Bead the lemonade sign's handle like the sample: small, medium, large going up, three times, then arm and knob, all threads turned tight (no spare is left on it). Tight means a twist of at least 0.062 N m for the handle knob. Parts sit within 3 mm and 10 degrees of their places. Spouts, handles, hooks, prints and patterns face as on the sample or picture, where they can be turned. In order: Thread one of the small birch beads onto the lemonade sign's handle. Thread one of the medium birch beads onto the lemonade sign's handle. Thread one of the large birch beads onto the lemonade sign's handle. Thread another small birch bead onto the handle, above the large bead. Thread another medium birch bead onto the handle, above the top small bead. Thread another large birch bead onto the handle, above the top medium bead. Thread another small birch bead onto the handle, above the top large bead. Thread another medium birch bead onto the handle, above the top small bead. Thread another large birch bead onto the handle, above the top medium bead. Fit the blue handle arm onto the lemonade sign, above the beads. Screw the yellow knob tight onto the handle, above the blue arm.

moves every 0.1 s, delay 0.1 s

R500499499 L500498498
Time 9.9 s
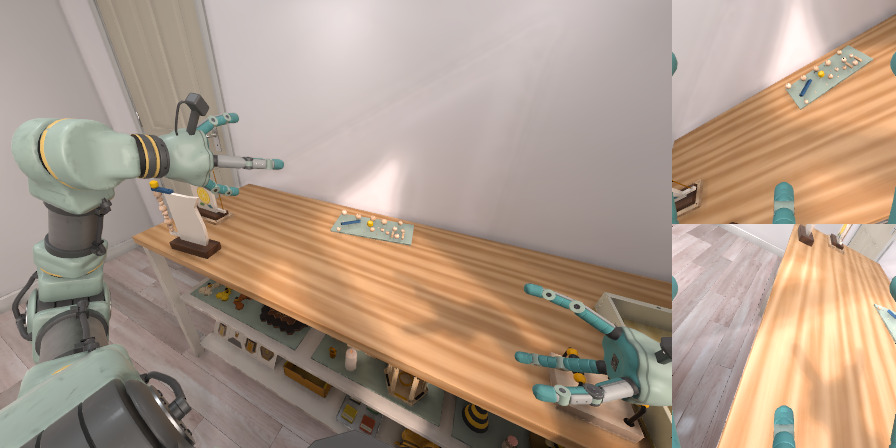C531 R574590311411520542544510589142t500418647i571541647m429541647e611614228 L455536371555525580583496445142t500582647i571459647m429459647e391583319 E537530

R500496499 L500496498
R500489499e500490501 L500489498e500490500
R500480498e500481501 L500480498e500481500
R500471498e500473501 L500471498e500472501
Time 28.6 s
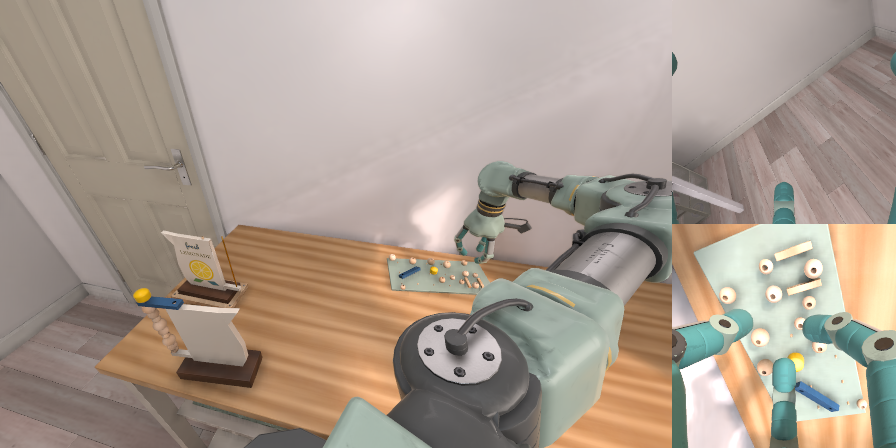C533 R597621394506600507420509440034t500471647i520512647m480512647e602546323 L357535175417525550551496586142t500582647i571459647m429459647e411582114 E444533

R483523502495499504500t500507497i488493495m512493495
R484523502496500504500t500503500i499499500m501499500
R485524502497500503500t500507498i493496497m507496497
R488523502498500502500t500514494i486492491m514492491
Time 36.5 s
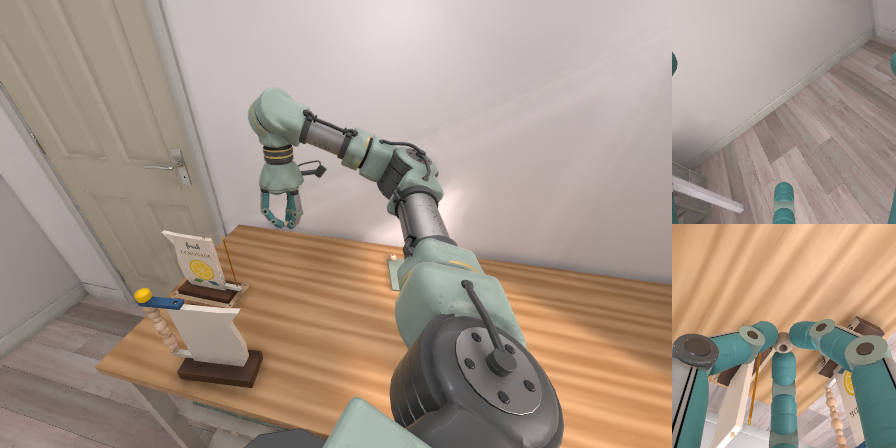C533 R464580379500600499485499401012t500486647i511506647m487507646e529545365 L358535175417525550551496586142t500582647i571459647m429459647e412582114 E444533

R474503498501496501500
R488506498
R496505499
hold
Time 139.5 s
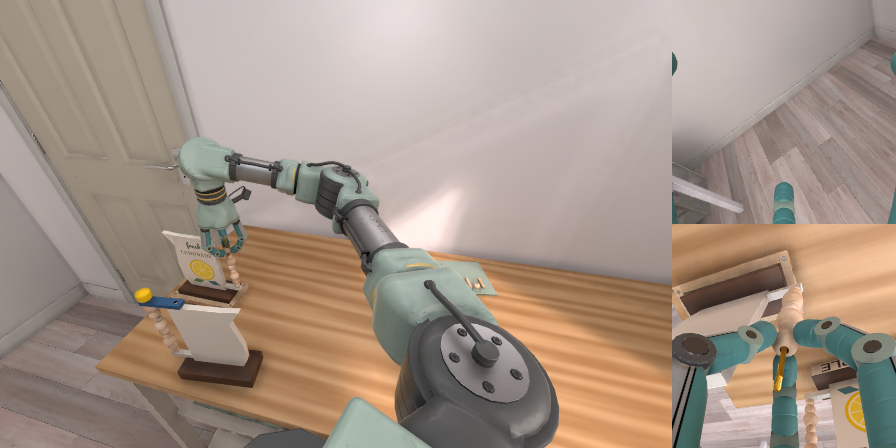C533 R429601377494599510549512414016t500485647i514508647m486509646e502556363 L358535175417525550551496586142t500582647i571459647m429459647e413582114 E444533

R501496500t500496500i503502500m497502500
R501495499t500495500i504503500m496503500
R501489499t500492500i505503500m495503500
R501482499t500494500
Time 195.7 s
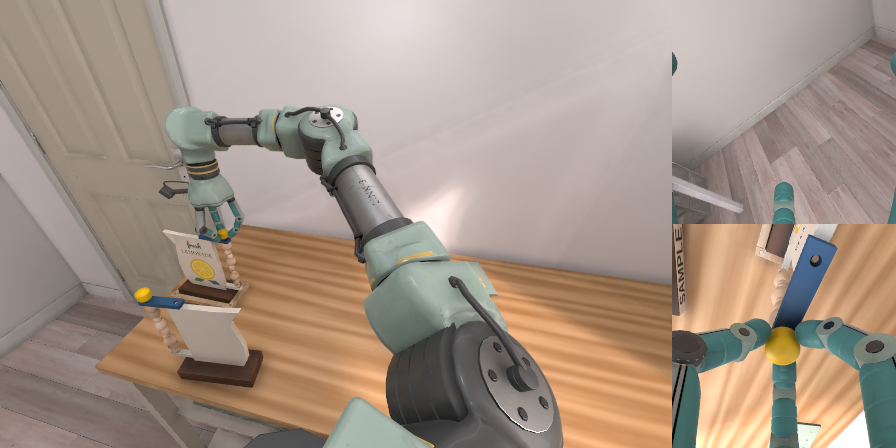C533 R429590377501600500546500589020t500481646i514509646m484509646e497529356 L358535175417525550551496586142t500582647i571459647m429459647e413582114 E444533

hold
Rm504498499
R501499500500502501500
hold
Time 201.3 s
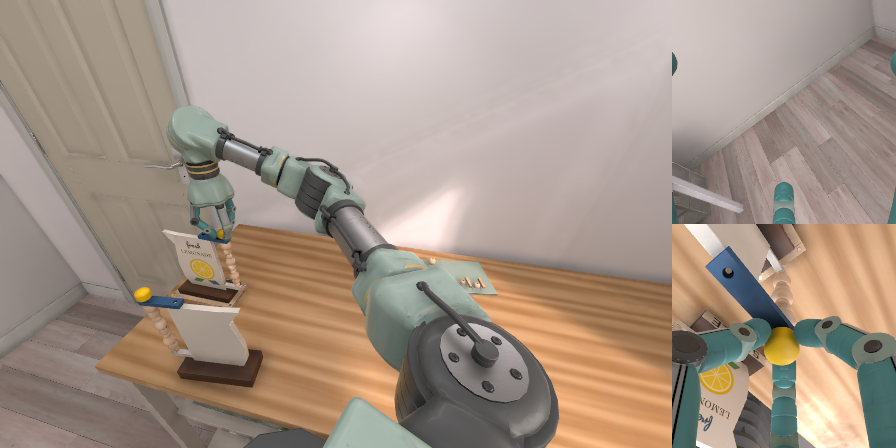C533 R429589377501600500600499505020t500481646i515508646m485509647e494553360 L358535175417525550551496586142t500582647i571459647m429459647e413581114 E444533

R502498500500565501500
R502498500501566501500
R501498500501566500500
R501498500500567500500
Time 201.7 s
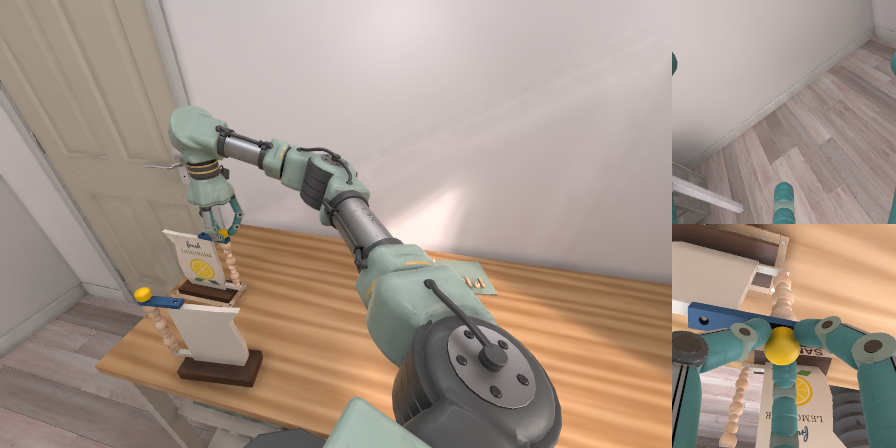C533 R430589377500600501577500436020t500481647i515508646m485509647e496548360 L358534175417525550551496586142t500582647i571459647m429459647e413581113 E444533

R501498500500567500500
R501499500500567501500
R501499500500566501500
R502498500500566501500i496499499
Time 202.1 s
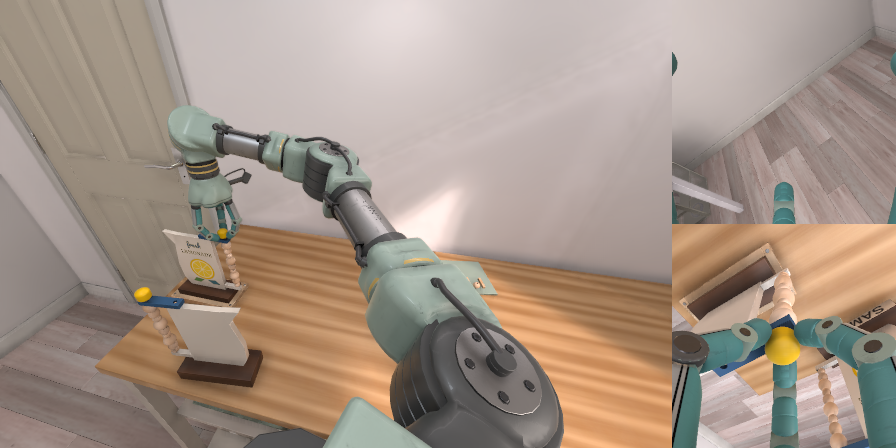C533 R429589377500600500511500401020t500481646i515508646m485510647e497543360 L358535175417525550551496586142t500582647i571459647m429459647e413581114 E444533

R502498500500566500500
R502499500500567500500
R501499500500567500500
R501499500500567500500
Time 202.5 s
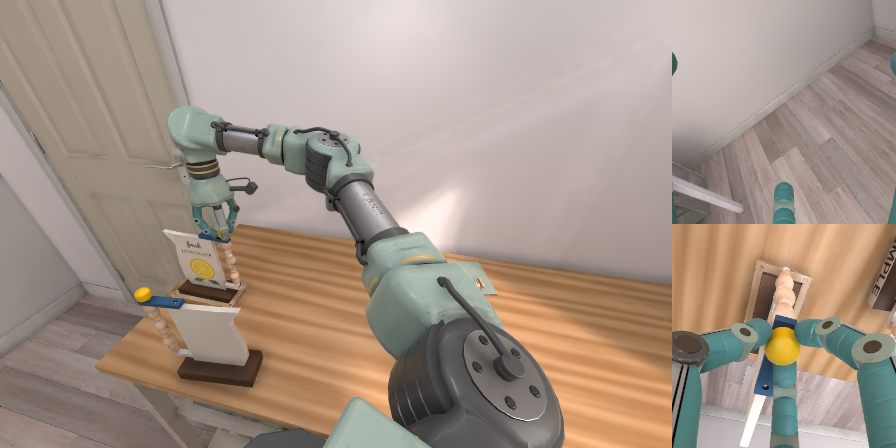C533 R430589377500600500447500415020t500482646i514509647m485510647e498539360 L358535175417525550551496586142t500582647i571459647m429459647e413581114 E444533

R502499500500567500500
R502499500501566500500
R502499500501566500500
R502499500500566500500e498482493
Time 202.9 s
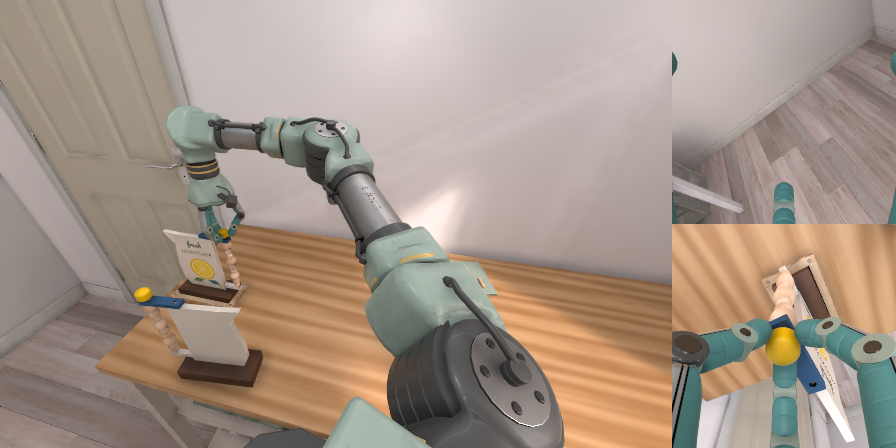C533 R429589377500600500401501485020t500482646i514509647m485510647e497533358 L358535175417525550551496586142t500582647i571459647m429459647e413581114 E444533

R502498500500567500500
R502498500500567501500e497489496
R502499500501555500500
R502499500500535500500
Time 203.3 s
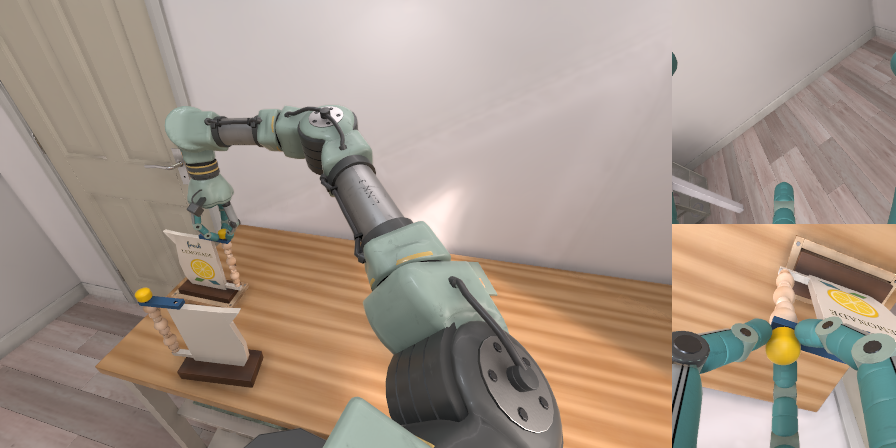C533 R429590377500600500417500555020t500482646i515509647m485510647e497529356 L358535175417525550551496586142t500582647i571459647m429459647e413582114 E444533

R502498500500516500500
R502498500
hold
hold
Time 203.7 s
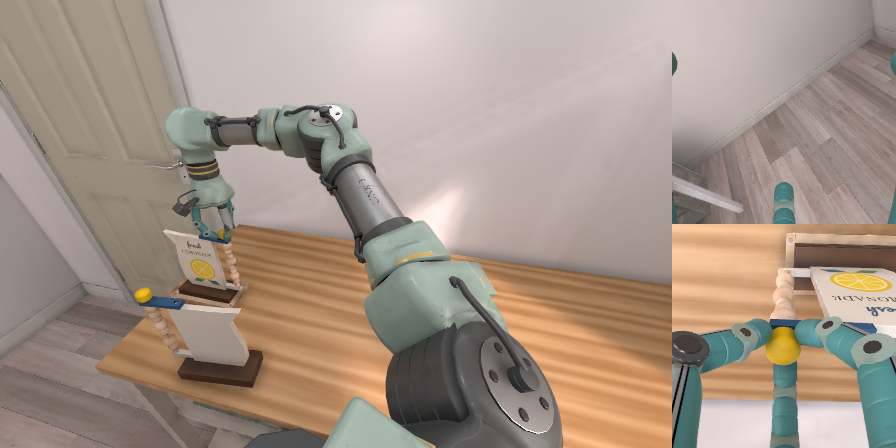C533 R429590377500600500425500567020t500482646i515509647m485510647e497528356 L358535175417525550551496586142t500582647i571459647m429459647e413582114 E444533

R502499500500518500500e498506501
R502499500501537500500e498505501
R502499500501552500500
R502499500501557500500i495499498m505497498e498501499
R502498500500558501500
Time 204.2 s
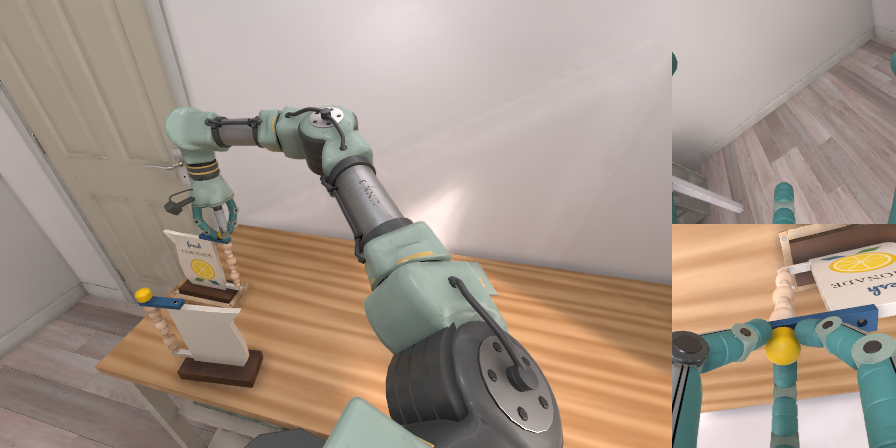C533 R429590377501600500450500587020t500482646i515509647m485510647e497529356 L358535175417525550551496586142t500582647i571459647m429459647e413582114 E444533

R502499500500558501500e497504501
R502498500500559501500e498504501
R502499500500559500500
R502499500500559500500
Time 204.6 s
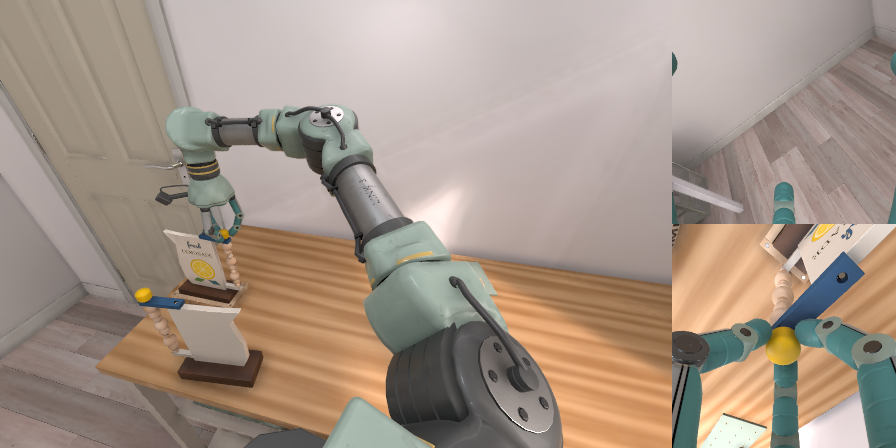C533 R429590377500600500522500597020t500482646i515509647m485510647e497529357 L358535175417525550551496586142t500582647i571459647m429459647e413582114 E444533

R502498499501555500500
R502498499501540500500
hold
hold
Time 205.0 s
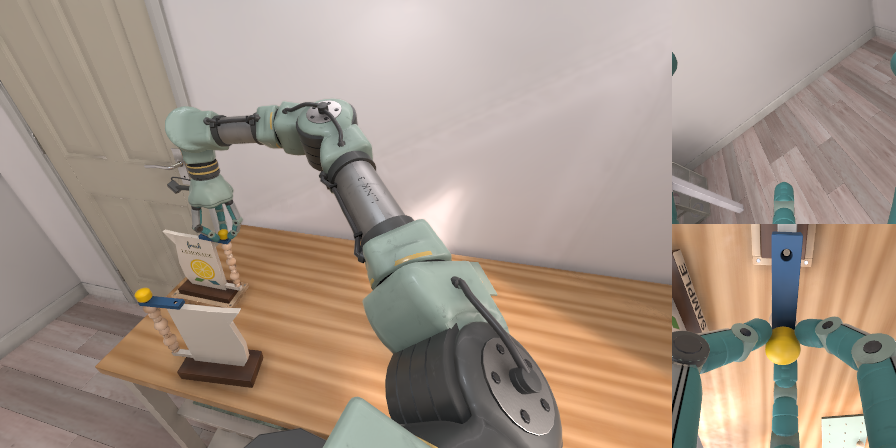C533 R430590377501600501571499570020t500482646i515509647m485510647e497526355 L358535175417525550551496586142t500582647i571459647m429459647e413582114 E444533

hold
hold
hold
R502498500500498500500t500501500i498500499m503498499
R502498500500493500500t500500499i499500500m501500500
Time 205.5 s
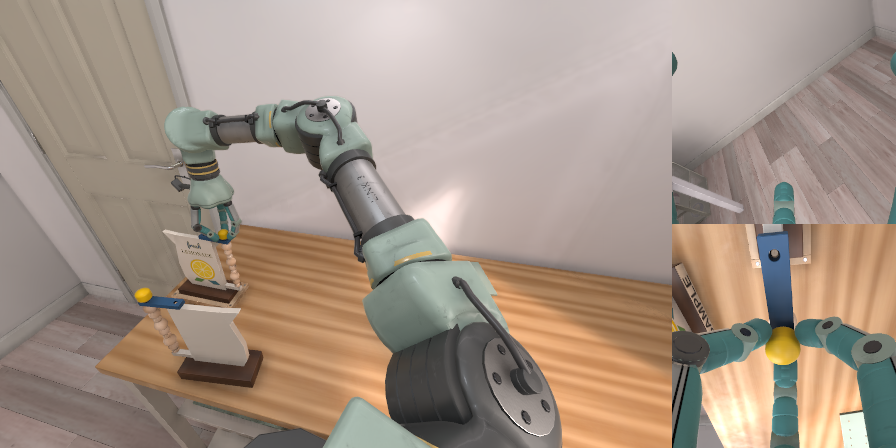C533 R430590377501600501574499567020t500482646i515509647m485510647e497526355 L358535175417525550551496586142t500582647i571459647m429459647e413582114 E444533

R502498500500475500500t500499500i501501500m499501500
R502499500499456500500t500497500i502501500m497502500
R502499500499441500500t500497500i503502500
R502500500499435500500
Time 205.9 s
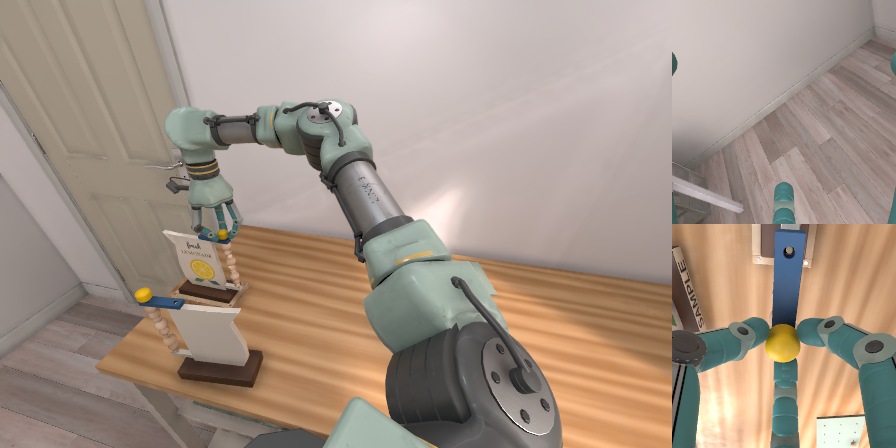C533 R429589377500600501557499582023t500480647i516510647m484511647e497527356 L358535175417525550551496586142t500582647i571459647m429459647e413582114 E444533

R502499500500433500500t500500499m498501500
R502499500500432500500t500501500i502501500
R501499500500432500500i501500499m499499499
R501499500500432500500
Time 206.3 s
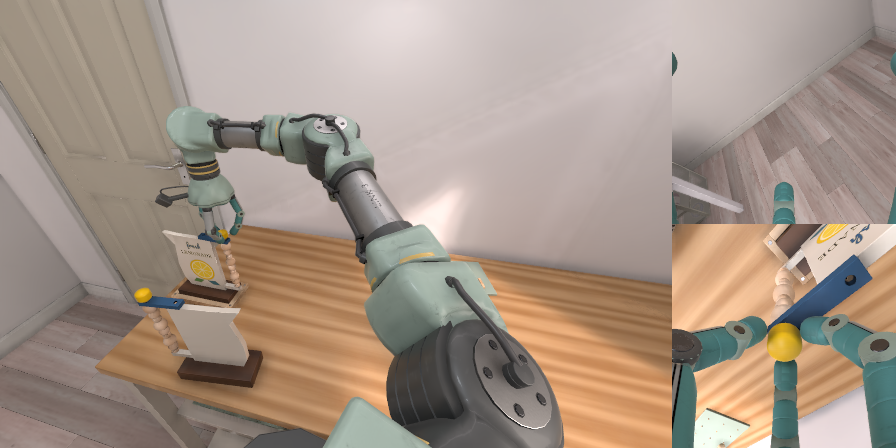C533 R430589377500600501475500597028t500478646i519511647m481512647e498534358 L358535175417525550551496586142t500582647i571459647m429459647e413582114 E444533

R501499500499432500500
R501499500500432500500
R502499500500432500500
R502499499500432500500
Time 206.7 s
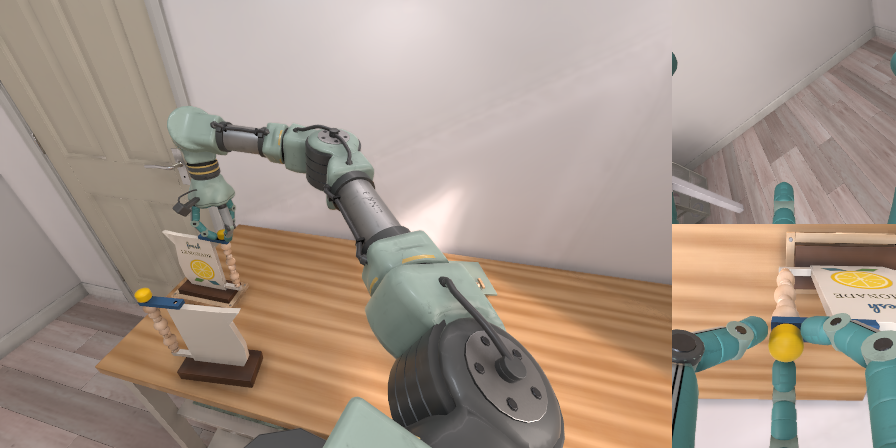C533 R429589377500600500414500551028t500479647i519511646m481511647e498540360 L358535175417525550551496586142t500582647i571459647m429459647e413582114 E444533

R502499500500432499500
R501499500500432499500
R501499500500432499500
R501499499499432500500
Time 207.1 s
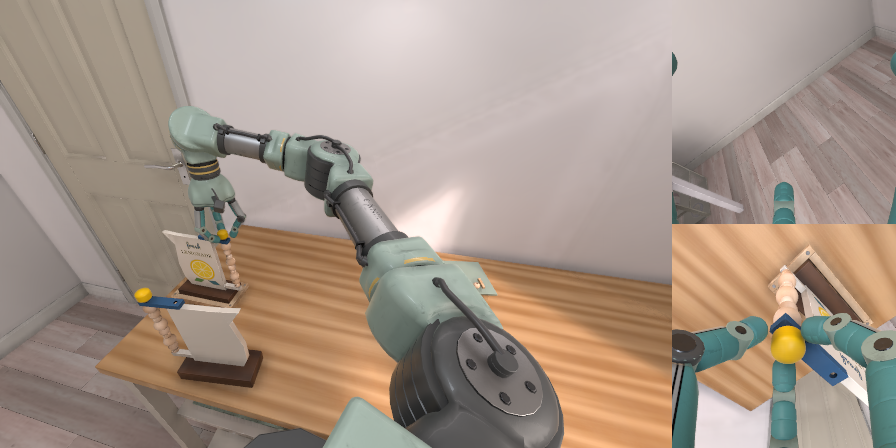C533 R430589377500600501403501476028t500479647i519511646m481511647e497545360 L358535175417525550551496586142t500582647i571459647m429459647e413582114 E444533

R501499499499432500500
R501499500500432500500
R501499500500432500500e490519499
R501499500500432500500
